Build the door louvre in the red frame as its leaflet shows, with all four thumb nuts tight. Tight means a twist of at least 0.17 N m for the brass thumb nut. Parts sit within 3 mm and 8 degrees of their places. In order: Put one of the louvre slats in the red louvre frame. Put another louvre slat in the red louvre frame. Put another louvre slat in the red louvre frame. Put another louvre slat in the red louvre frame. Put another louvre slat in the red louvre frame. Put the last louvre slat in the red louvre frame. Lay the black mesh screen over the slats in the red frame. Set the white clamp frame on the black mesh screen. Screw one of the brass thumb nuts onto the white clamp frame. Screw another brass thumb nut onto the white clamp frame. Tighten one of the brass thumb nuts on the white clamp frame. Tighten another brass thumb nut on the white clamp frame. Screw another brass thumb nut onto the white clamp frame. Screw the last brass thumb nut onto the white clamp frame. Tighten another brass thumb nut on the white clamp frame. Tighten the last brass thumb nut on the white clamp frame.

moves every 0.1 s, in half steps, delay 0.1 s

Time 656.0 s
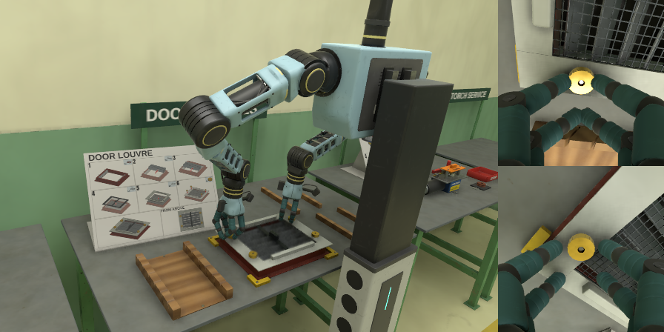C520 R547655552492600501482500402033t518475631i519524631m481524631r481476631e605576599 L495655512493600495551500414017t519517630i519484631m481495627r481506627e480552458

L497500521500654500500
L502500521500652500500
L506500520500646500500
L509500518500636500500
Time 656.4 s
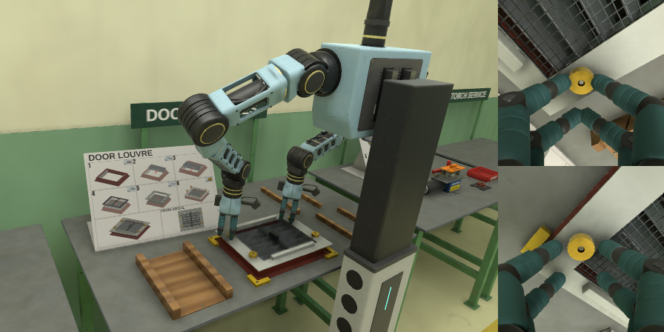C520 R547655552492600501482500402033t518475631i519524631m481524631r481476631e605576599 L495655515492600501481500402017t519517630i519484631m481495627r481506627e479551459

L513500516500626500500t500482493i500528486m500516491r500484491
L513500513500616500500
L514500510502606499500e491490511
L513500506502594499500
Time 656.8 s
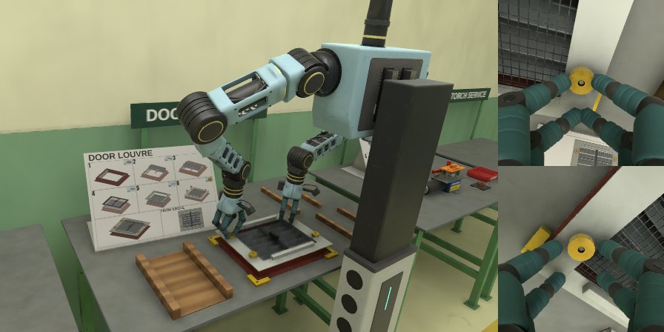C520 R547655552492600501482500402033t518475631i519524631m481524631r481476631e605576599 L496655518496600506419500442017t519517630i519484631m481495627r481506627e478550460

L512500504500584500500
L511500502501572502500
L511500502501562502500
L510500501500550500500
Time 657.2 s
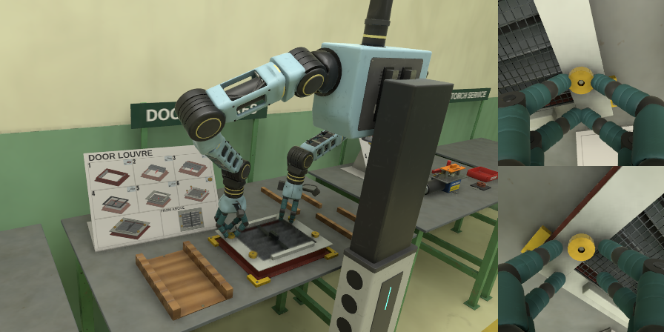C520 R547655552492600501482500402033t518475631i519524631m481524631r481476631e605576599 L498655518498600508403500476017t519516630i519483631m481495627r481506627e477549462

L507500500500542500500t499483494i500527487m500515492r500485492
L506500498500530500500
L504500499500520500500
hold
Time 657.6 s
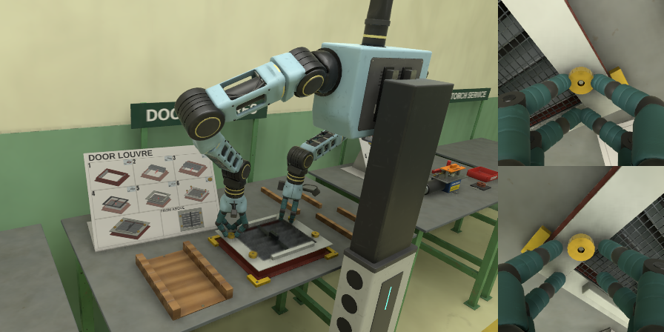C520 R547655552492600501482500402033t518475631i519524631m481524631r481476631e605576599 L499655518500600508400500498017t519516630i519483631m481495627r481506627e477549462

Lt500485494i500526488m500513493r500487493
Li500525488
Lm500512493r500488493
Li500524489m500512494r500488494
hold
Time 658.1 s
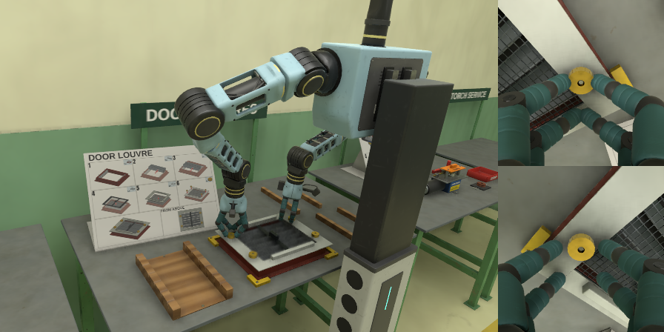C520 R547655552492600501482500402033t518475631i519524631m481524631r481476631e605576599 L499655518501600508400500502017t519516630i519483631m481495627r481506627e477549462

L502500499501502502500t500486494m500511494
L504500499501514502500r500489494
L506500498500530500500t500486495
L511500498500552500500r500488494
L512500497500568500500
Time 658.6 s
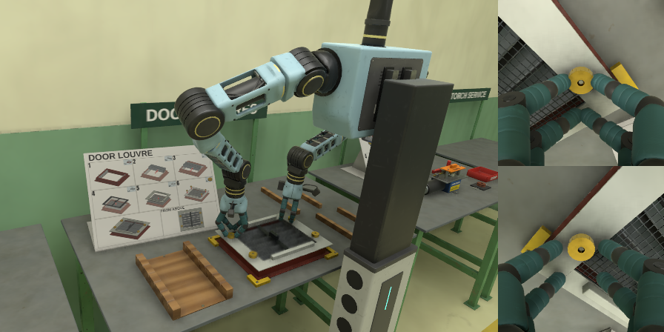C520 R547655552492600501482500402033t518475631i519524631m481524631r481476631e605576599 L500655518502600508402500519017t519517630i519483631m481495627r481506627e477549462

L514500496500576500500
L511500495500572500500
L509500496502558499500
L508500497502542499500
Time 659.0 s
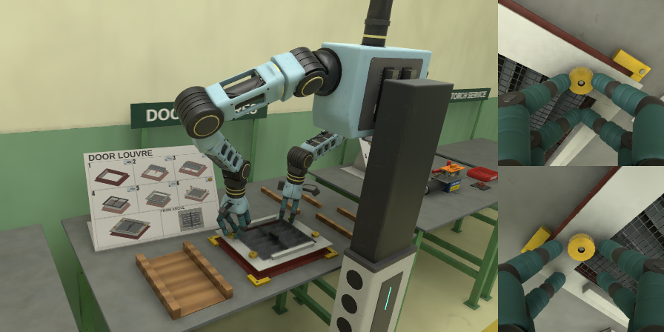C520 R547655552492600501482500402033t518475631i519524631m481524631r481476631e605576599 L501655518505600507415500553017t520517630i519483631m481495627r481506627e476548463

hold
L503500498500512500500
hold
hold
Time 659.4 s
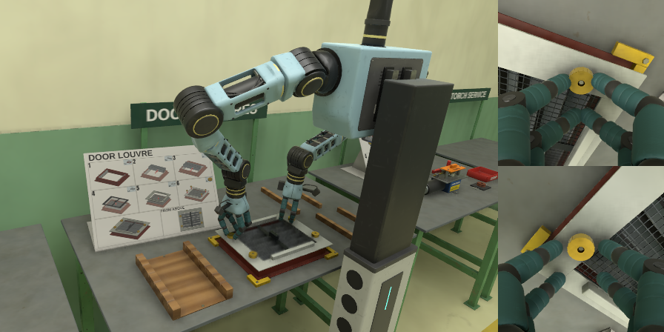C520 R547655552492600501482500402033t518475631i519524631m481524631r481476631e605576599 L502655518505600507419500559017t520517630i519483631m481495627r481506627e476548463

hold
Lt499489497i500518493m500509496r500491496
Lt500496499i500506498m500503499r500497499
R503500498 L503500501t500501500i500499500m500499500r500501500
Lt500503500i500497500m500497500r500503500
L503500501t500505500i500496500m500495500r500505500
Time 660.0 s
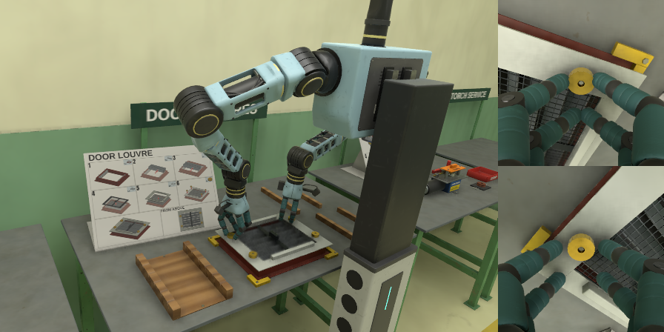C520 R547655552492600501482500402033t518475631i519524631m481524631r481476631e605576599 L502655517505600506419500559022t520519631i519481631m481493628r481508628e476548463

Lt499508500i500493500m500487502r500512502
Lt499505500i500495500m500486503r500513503
Lt499502500i500497500m500488502r500511502
Rt500507500i500494500m500494500r500506500 Lr500507501
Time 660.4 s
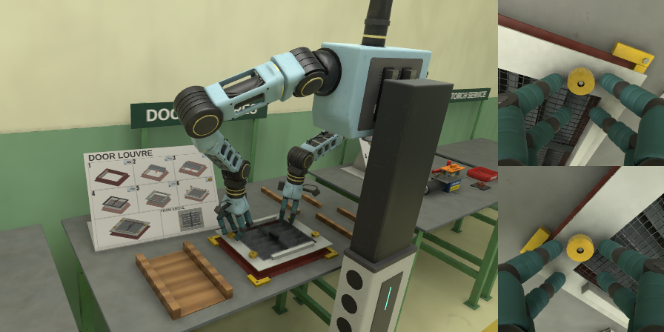C520 R547655551492600501482500402032t518476631i519524631m481524631r481476631e605576599 L502655518505600507419501559034t519525631i519475631m481479630r481521630e476548463

Rt500511500m500489500r500511500 Lm500496501r500504501
Rt500506500m500495500r500505500
Rt500501500i500494500m500495500r500505500
Rt500503499i500498500m500499500r500501500 Lm500499500r500501500
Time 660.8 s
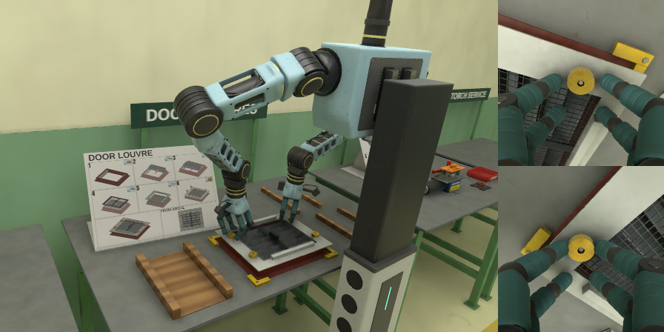C520 R547655551492600501482500402021t518481632i519518632m481516631r481484631e605576599 L502655518505600507419501559034t519525631i519475631m481476631r481524631e476548463

Rt500510496i500490496m500490496r500511496
Rt500516494i500481492m500481492r500519492
Rt500518492i500476488m500478489r500522489
R502498499498504501500t500517493i500477489m500485492r500514492
R503498501500524500500t500516494i500478490m500489494r500511494
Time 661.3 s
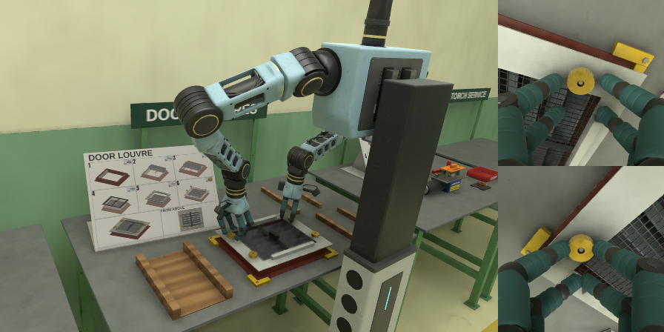C520 R547655552492600501482500402017t518484631i519517631m481506627r481494627e605576599 L502655518505600506419501559034t519525631i519475631m481476631r481524631e476548463

R503500505500550500500t500515494i500479491m500490495r500510495
R507500510500590500500i500480491m500491495r500509495
R512500514500622500500
R516500513501644502500t500514495m500491496r500509496
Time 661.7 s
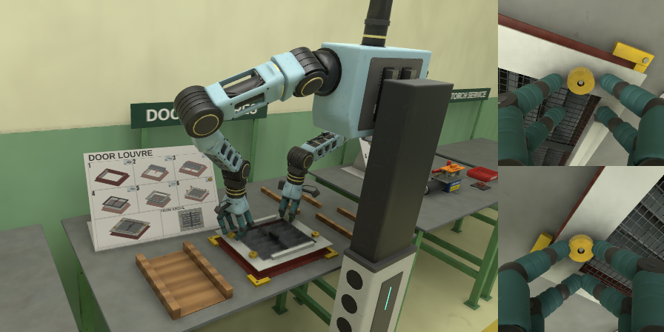C520 R547655553494600504446500416017t518484631i519517631m481506627r481494627e609580596 L502655518505600507419501559034t519525631i519475631m481476631r481524631e476548463

R519500511501654502500e540538459
R521500510503652501500
R523500506500648500500i500481492
R521500503500638500500m500492496r500508496
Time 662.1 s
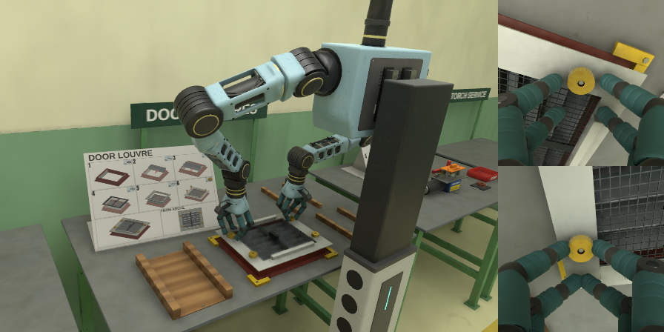C520 R550655555498600507404500471017t518483631i519517631m481506627r481494628e615585590 L502655518505600506419501559034t519525631i519475631m481476631r481524631e476548463

R521500498500628500500t501513495i500482492
R519500497502616499500m500493496
R518500495502606499500r500507496
R516500494502594499500e518514462
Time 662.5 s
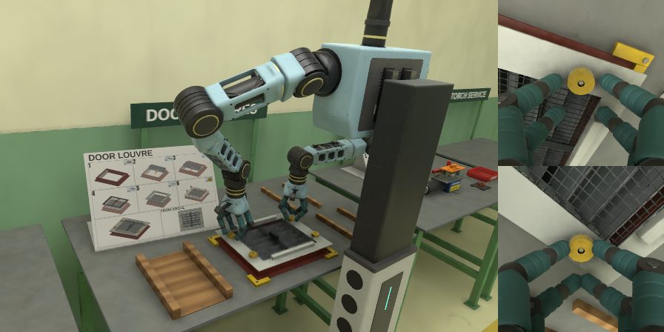C520 R553655555503600507408500539018t519483631i519517631m481506627r481494628e620589582 L502655518505600507419500559034t519525631i519475631m481476631r481524631e476548463

R513500494502584499500
R510500493500572500500t500514495i500481492m500492496r500508496
R510500493501562502500i500479491m500491495r500509495
R509500496501550502500
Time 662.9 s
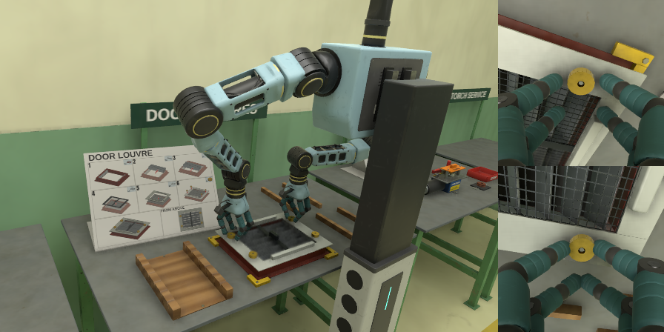C520 R554655553507600505434501575018t518483631i519518631m481506627r481494627e622591577 L502655517505600507419500559034t519525631i519475631m481476631r481524631e476548463

R508500497502540499500
R508500497502530499500
R506500498500520500500
R507500500500512500500
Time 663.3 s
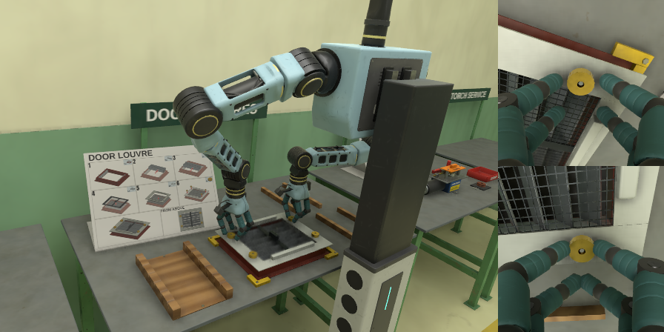C520 R554655552508600504453500588018t518484631i519518631m481506627r481494627e623592574 L501655517505600507419501559034t519525631i519475631m481476631r481524631e476548463

hold
hold
hold
hold
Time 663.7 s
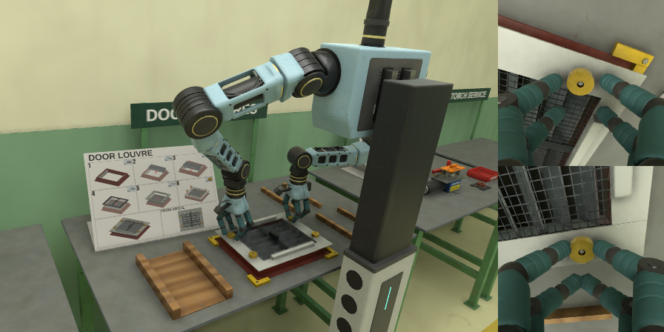C520 R554655552507600503455501589018t518484631i519518631m481506627r481494627e623592573 L501655518505600507419501559034t519525631i519475631m481476631r481524631e476548463

Rt500513495i500480491m500492496r500508496
hold
L506498501
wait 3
R507498503t500510496i500485494m500494497r500506497
Rt500503499i500495498m500498499r500502499
Rt500499500i500501500m500501500r500499500
R507498503t500497500i500503500m500503500r500497500
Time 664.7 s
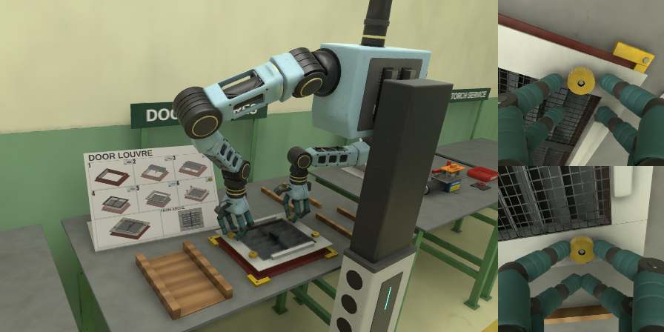C520 R555655552508600503455501589020t518483631i519519631m481506627r481494627e623592574 L502655518505600507419501559034t519525631i519475631m481476631r481524631e476549463

R506498501t500496500i500504500m500505500r500495500
Rt500493500i500508500m500512502r500488502
Ri500505500m500513503r500487503
Rt500497500i500501500m500511503r500489503
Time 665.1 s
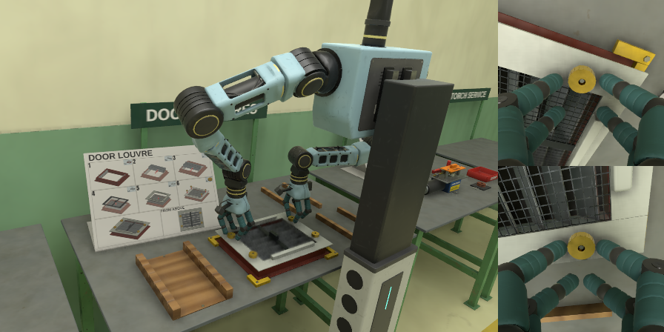C520 R555655553508600503455501589032t518477631i519525631m481514628r481486628e624592574 L502655518505600506419500559034t519525631i519475631m481476631r481524631e476549463

Rm500507502r500493502
Rm500504501r500496501
Rm500503501
Rr500498500
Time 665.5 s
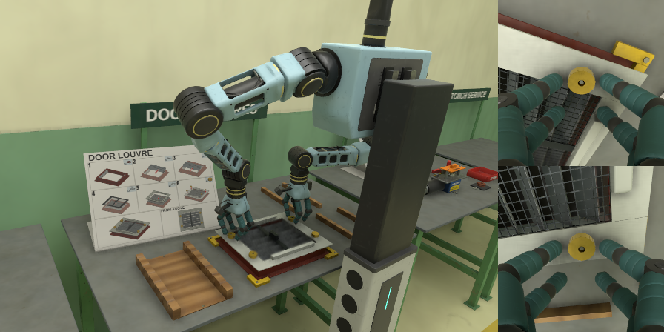C520 R555655553508600503455501589034t518475631i519525631m481524631r481476631e623592574 L502655518505600507419501559034t519525631i519475631m481476631r481524631e476549463

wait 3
R501500502t500506500i500494500m500494500r500506500
Rt500511500i500489500r500511500
Rt500505500m500494500
Rt500503500i500498500m500494500r500505500
